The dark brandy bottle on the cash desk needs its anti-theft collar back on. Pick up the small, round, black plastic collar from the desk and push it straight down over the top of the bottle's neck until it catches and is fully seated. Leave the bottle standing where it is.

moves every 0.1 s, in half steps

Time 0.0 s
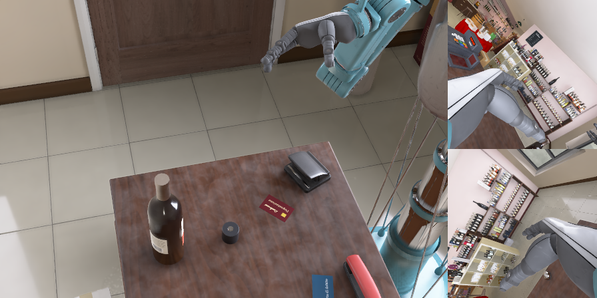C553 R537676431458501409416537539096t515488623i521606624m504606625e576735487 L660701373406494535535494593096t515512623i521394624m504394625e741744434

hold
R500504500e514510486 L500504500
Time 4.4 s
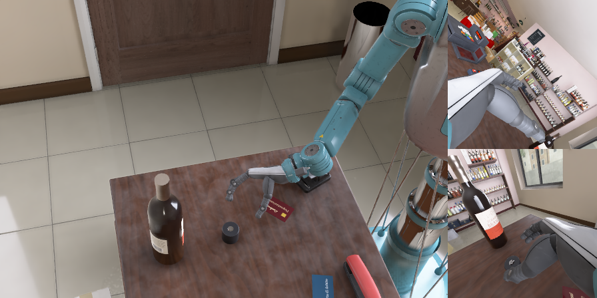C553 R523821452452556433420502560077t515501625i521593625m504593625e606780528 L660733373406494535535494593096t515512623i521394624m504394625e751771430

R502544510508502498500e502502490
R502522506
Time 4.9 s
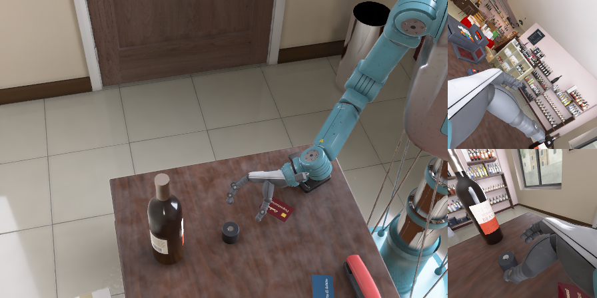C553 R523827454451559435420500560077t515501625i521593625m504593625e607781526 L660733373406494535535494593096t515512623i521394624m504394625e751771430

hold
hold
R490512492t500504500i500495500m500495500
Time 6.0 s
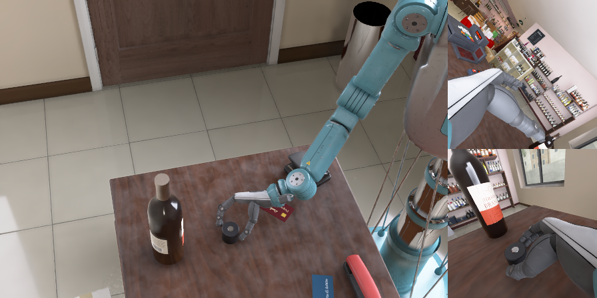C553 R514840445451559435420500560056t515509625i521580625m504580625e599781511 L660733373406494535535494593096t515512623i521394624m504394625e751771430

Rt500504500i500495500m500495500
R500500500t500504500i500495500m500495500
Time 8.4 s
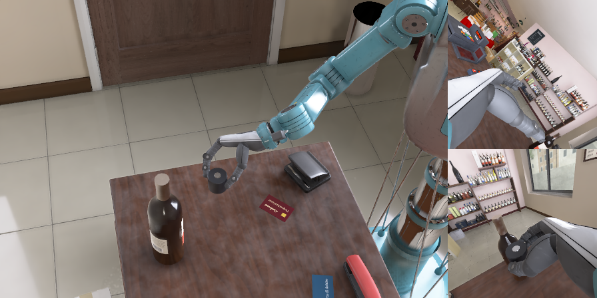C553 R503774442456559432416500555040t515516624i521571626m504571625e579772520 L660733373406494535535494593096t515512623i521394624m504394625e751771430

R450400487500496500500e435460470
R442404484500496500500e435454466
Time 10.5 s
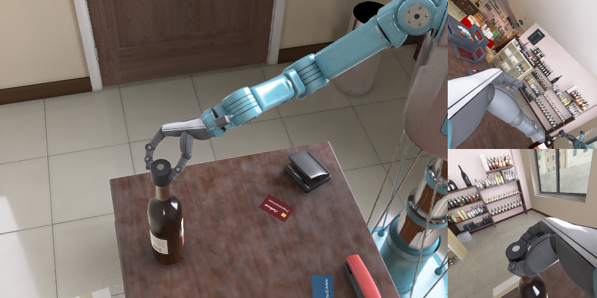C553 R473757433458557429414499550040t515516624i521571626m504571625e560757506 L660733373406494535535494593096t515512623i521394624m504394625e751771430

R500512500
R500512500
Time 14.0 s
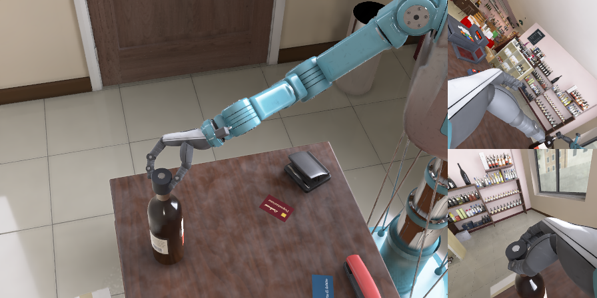C553 R473765433458558430414499550036t516518624i521570625m504569625e562759506 L660733373406494535535494593096t515512623i521394624m504394625e751771430

Rt504531491i499480494m501490497
Rt505534489i499478493m501488496
Rt504528493i499482495m500491497
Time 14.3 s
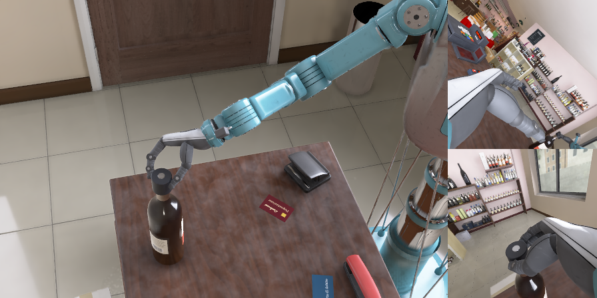C553 R473765433458557430414499550038t515518625i520570625m504569625e562759506 L660733373406494535535494593096t515512623i521394624m504394625e751771430

R502496500t501510499i500494499m500497499
R502498500t500499500i501500500m500501500
R502500500t500499500i501501500m500501500
R502502500t501499500i500502500m500502500
Rt501498500i500502500m500502500
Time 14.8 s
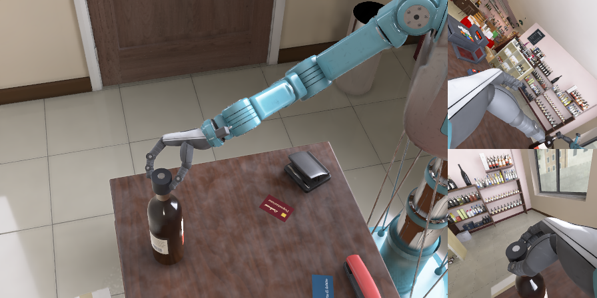C553 R473765433458557429413499550042t515515625i521573626m504572625e562759507 L660733373406494535535494593096t515512623i521394624m504394625e751771430

R502502502t501495500i500505500m500506500
R502498504t500492500i500510500m500511500
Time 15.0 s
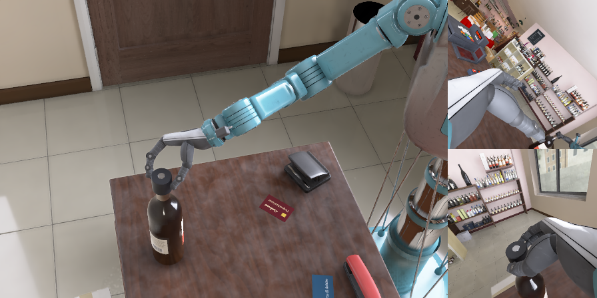C553 R473765434458557429413499550048t516513625i521576626m504575625e562759507 L660733373406494535535494593096t515512623i521394624m504394625e751771430

R504494508t500489500i500514500m500515500
R510486514t500488500i500516500m500516500
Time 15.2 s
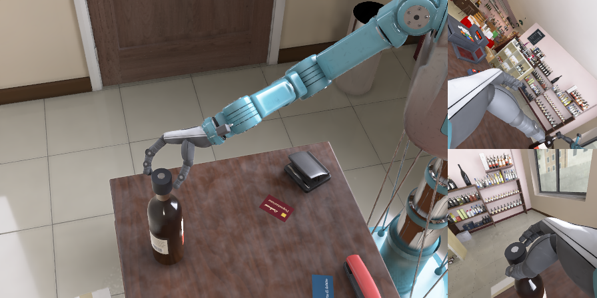C553 R474764435458557429413499550064t515506625i521585626m504585625e562759507 L660733373406494535535494593096t515512623i521394624m504394625e751771430

R515478522
R521466537t500496500
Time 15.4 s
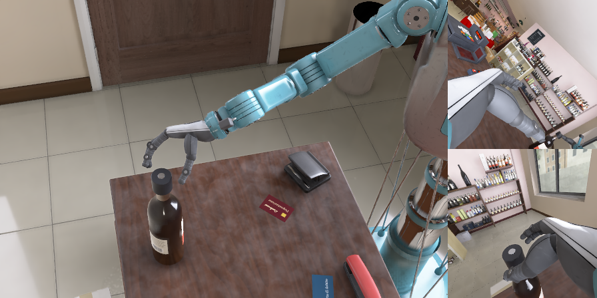C553 R475761437458557429413499550077t516500625i521593626m504592625e562759510 L660733373406494535535494593096t515512623i521394624m504394625e751771430

R527454547
R532444555
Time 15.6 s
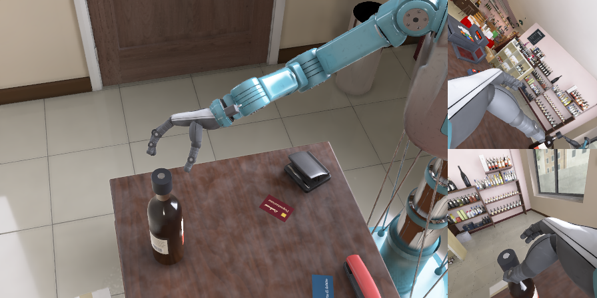C553 R478757441458557429413499550078t515500625i521593626m504593625e563760514 L660733373406494535535494593096t515512623i521394624m504394625e751771430

R534442557e501492552
R529450549
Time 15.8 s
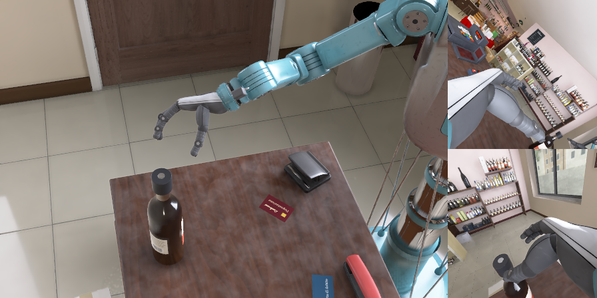C553 R482750449458557429413499550078t515500625i521593626m504593625e563759520 L660733373407494535535494593096t515512623i521394624m504394625e751771430

R521462537
R511480518
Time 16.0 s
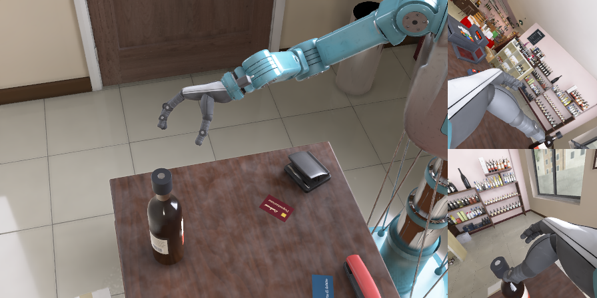C553 R484746452458557429413499550078t515500625i521593626m504593625e563759523 L660733373406494535535494593096t515512623i521394624m504394625e751771430

hold
hold
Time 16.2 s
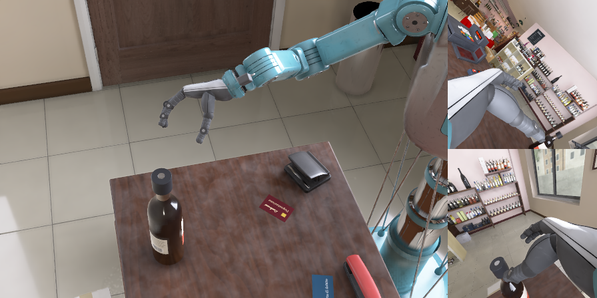C553 R484746452459557429413499550078t515500625i521593626m504593625e563758523 L660733373406494535535494593096t515512623i521394624m504394625e751771430

hold
R500500500
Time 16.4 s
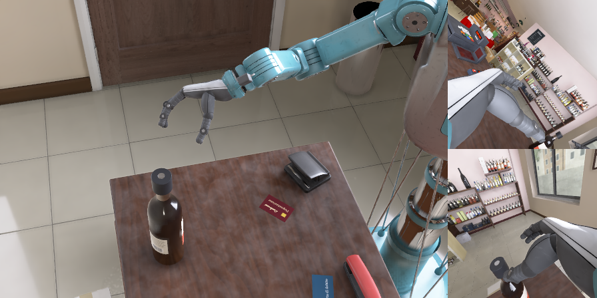C553 R484746452459557429413499550078t515500625i521593626m504593625e563758523 L660733373406494535535494593096t515512623i521394624m504394625e751771430

hold
hold
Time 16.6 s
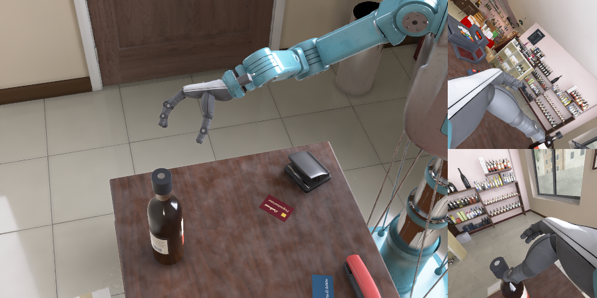C553 R484746452459557429413499550078t515500625i521593626m504593625e563758523 L660733373406494535535494593096t515512623i521394624m504394625e751771430

hold
hold
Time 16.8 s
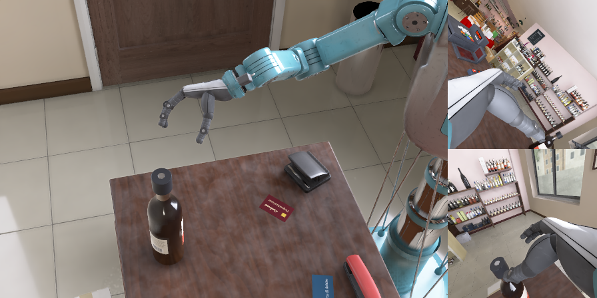C553 R484746452459557429413499550078t515500625i521593626m504593625e563758523 L660733373406494535535494593096t515512623i521394624m504394625e751771430

done
